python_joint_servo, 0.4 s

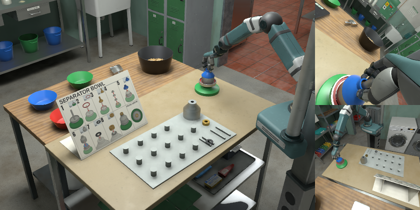R joints -5 48 84 11 -1, 736 72 143, 0 -1 -100, 99 10 0, 24, tips 15 27 124, 24 64 126, 6 66 125. Torso joints 755. Base. Camera -883 1121 1158, 76 -34 -55, -41 -91 0
arm.servo_j([-0.085, 0.835, 1.462, 0.198, -0.021])
arm.gripper.move(0.024)
arm.move_thumb(0.015, 0.027, 0.124)
arm.move_index(0.024, 0.064, 0.126)
arm.move_middle(0.006, 0.066, 0.125)
torso.move(0.755)
base.move(0.000, 0.000, 0.000)

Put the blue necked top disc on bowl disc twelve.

arm.servo_j([-0.086, 0.834, 1.461, 0.198, -0.021])
arm.gripper.move(0.031)
arm.move_thumb(0.015, 0.022, 0.124)
arm.move_index(0.024, 0.069, 0.126)
arm.move_middle(0.006, 0.071, 0.126)
